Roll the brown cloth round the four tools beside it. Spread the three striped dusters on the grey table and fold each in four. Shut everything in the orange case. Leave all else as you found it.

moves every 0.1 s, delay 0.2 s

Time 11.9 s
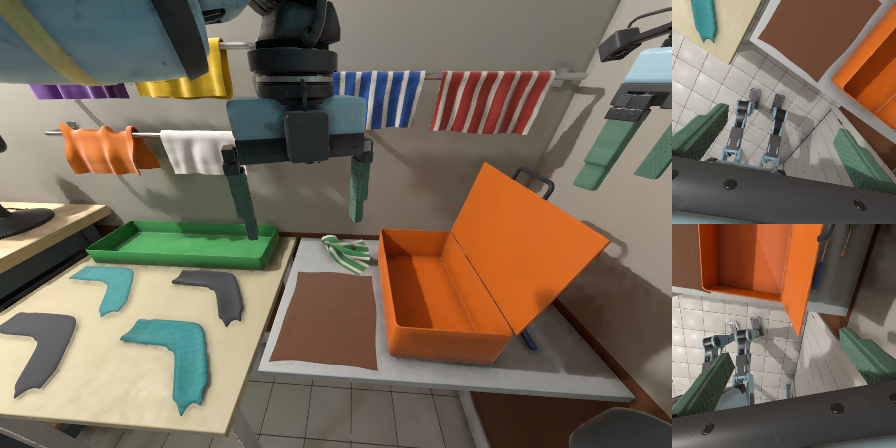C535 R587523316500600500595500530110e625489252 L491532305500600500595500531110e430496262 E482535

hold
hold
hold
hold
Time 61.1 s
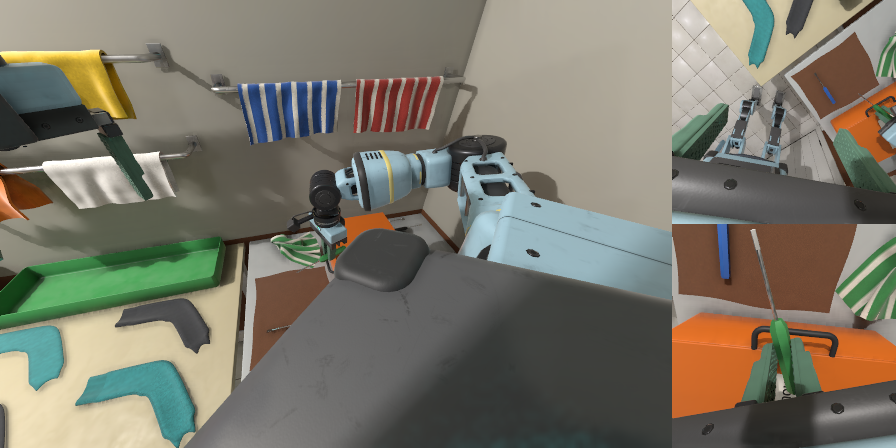C540 R492618353501600500451500587017e566546356 L433534294500600500558500582110e414510227 E446540

R471513464500515500500e462506507
R474516469500513501500e467507505
R480521475500510501500
R488528483500506500500
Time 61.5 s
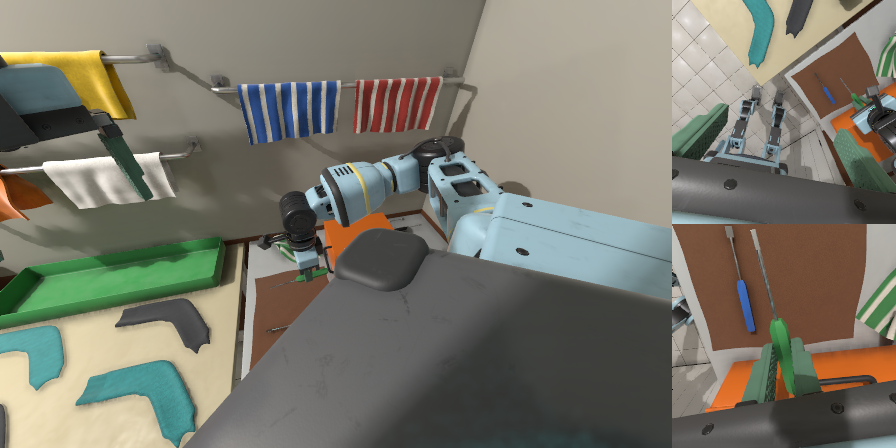C540 R479624338500600500470500595017e550549359 L433534294500600500558500582110e414510227 E446540

R494533490
R499535494
R500532496
R500524497
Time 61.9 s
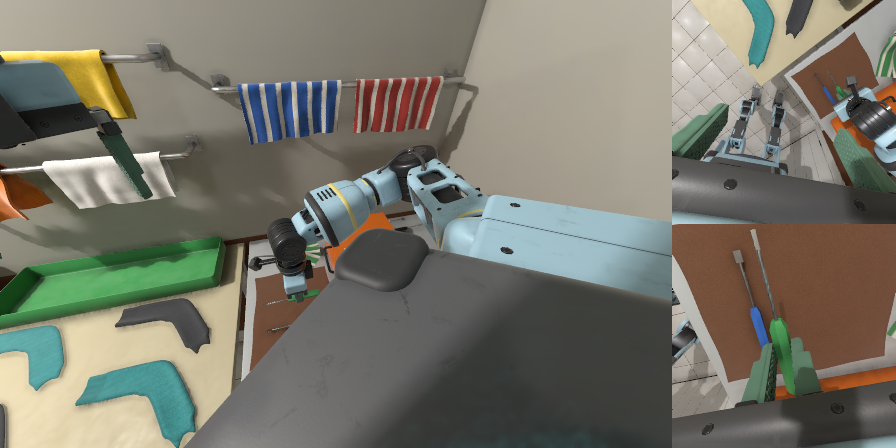C540 R476637333501600500475501597017e542555358 L433534294500600500558500582110e414510227 E446540

R500516498
R500507499
R500502499
hold
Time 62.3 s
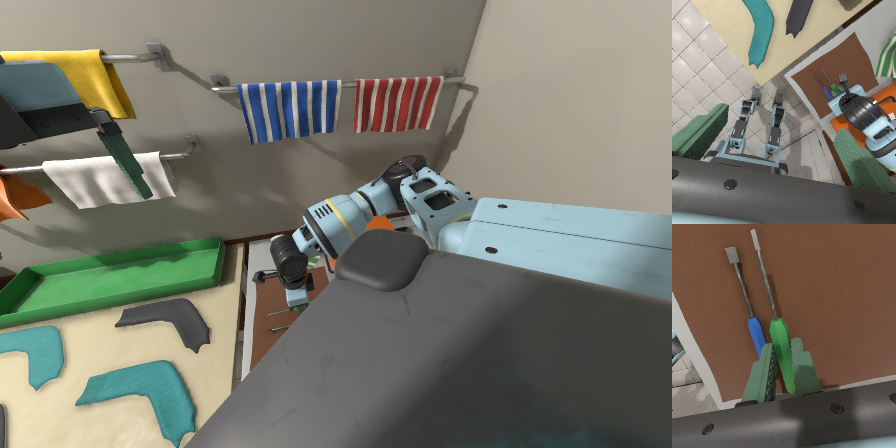C540 R476645332501600500475500597017e541558358 L433534294500600500558500582110e414510227 E446540

hold
R500503500
R500506500
R501510500
R501513499
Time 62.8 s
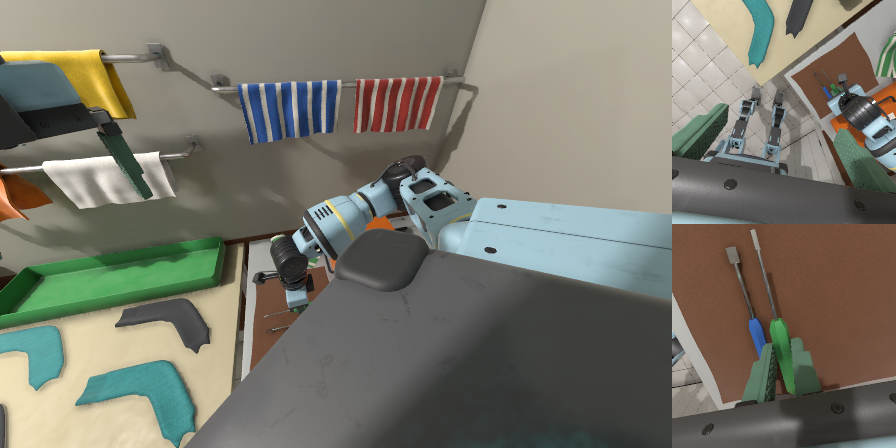C540 R476646332501600500475500597017e540559358 L433534294500600500558500582110e414510227 E446540

R501512499
R500508499500500501500
hold
R500501500
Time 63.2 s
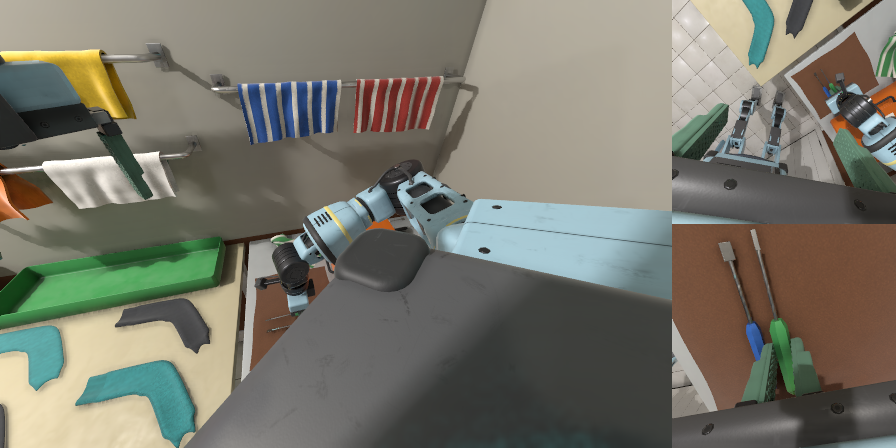C540 R476650332500600500475500597017e539561357 L433534294500600500558500582110e414510227 E446540

hold
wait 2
R500501500
R500502500
R500503500
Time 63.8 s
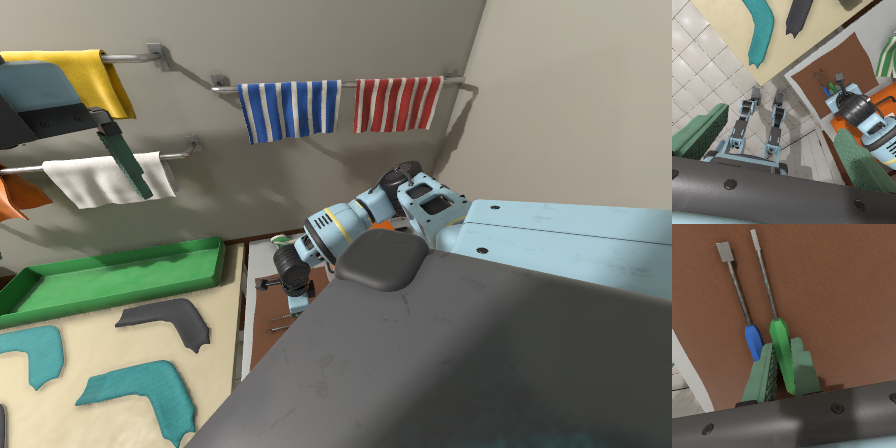C540 R476651331500600500475500597017e540562357 L433534294500600500558500582110e414510227 E446540

R500504500e497498500
R500504500
R500503500
R500500500 L500500500
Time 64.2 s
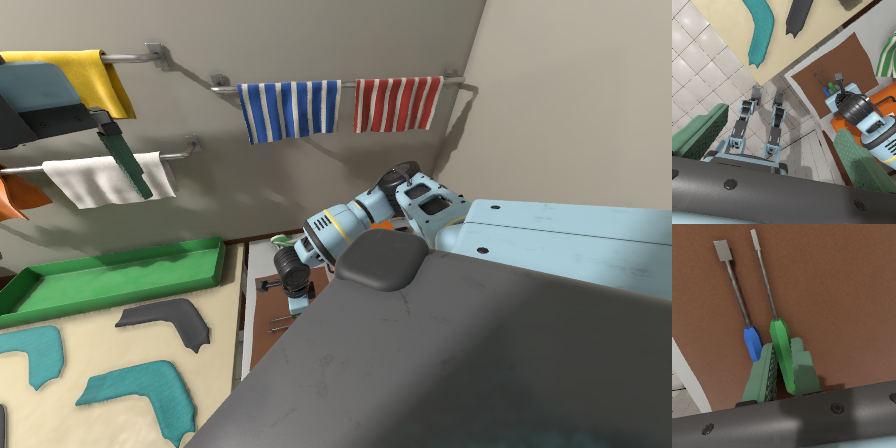C540 R476653332500600500475500597017e538561357 L433534294500600500558500582110e414510227 E446540

hold
hold
hold
hold
hold
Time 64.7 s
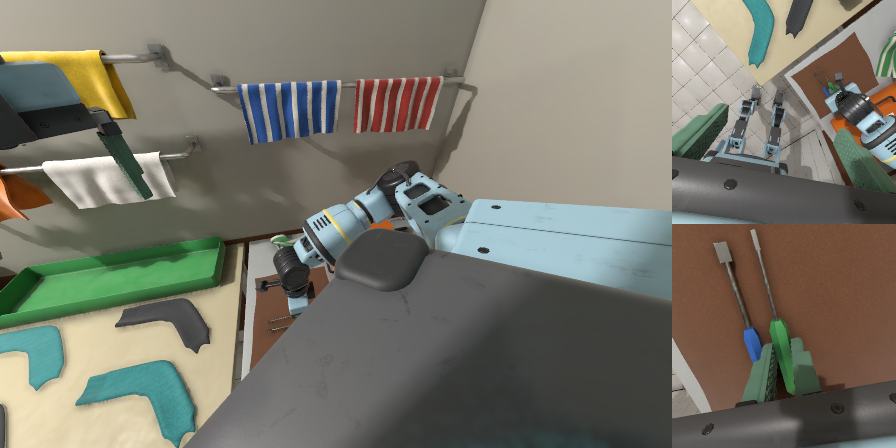C540 R476653332500600500475500597017e538562357 L433534294500600500558500582110e414510227 E446540

R501500500500500500510
R501500500500500500506
hold
hold
hold
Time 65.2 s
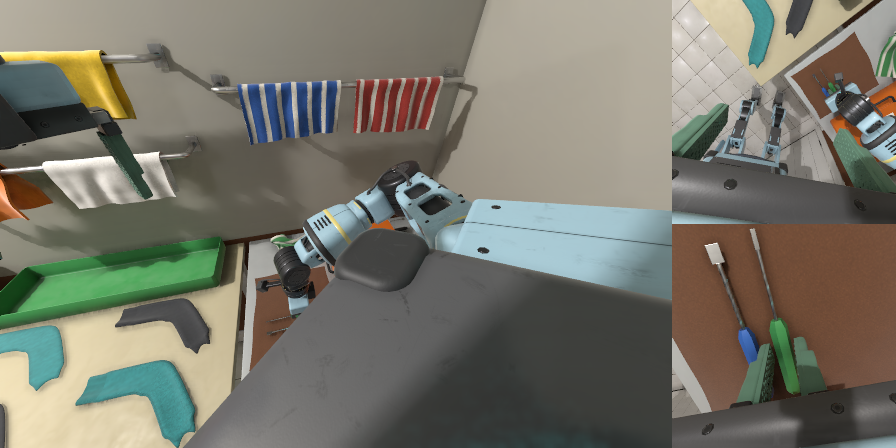C540 R476653332500600500475500597023e539561357 L433534294500600500558500582110e414510227 E446540

hold
R500495500
R500490500
R499482500
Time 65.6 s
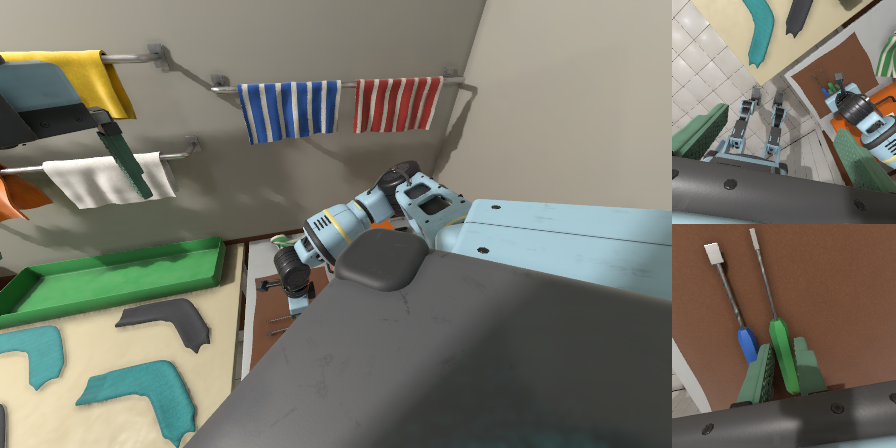C540 R476652331500600500475500597023e539561357 L433534294500600500558500582110e414510227 E446540

R499477500
R498474500501501500500
R499475500
R499480500500500499500
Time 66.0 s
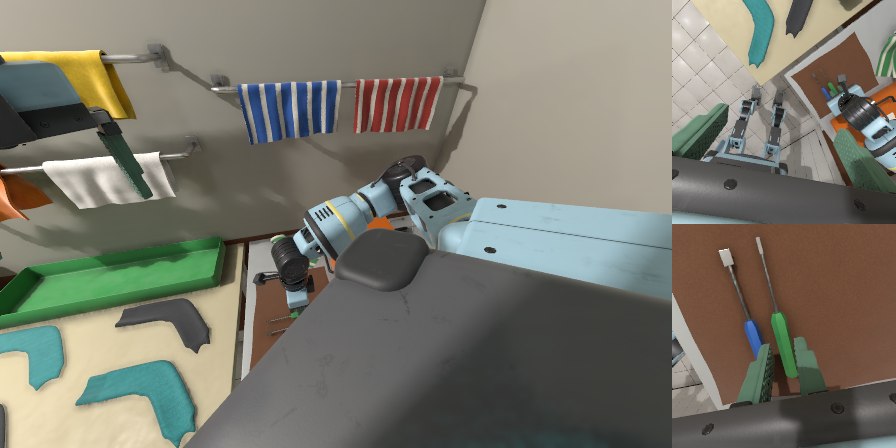C540 R476643332499600500476500597023e541558358 L433534294500600500558500582110e414510227 E446540

R499486500
hold
R500498500
hold
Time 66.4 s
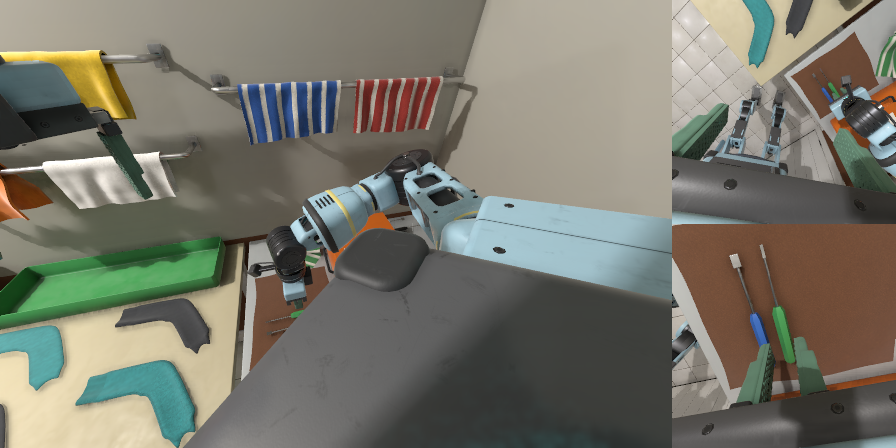C540 R475636332500600500476500597023e542555358 L433534294500600500558500582110e414510227 E446540

hold
R501494501500500500503
R502486502
R503475503e507487501
R505467505e512483501
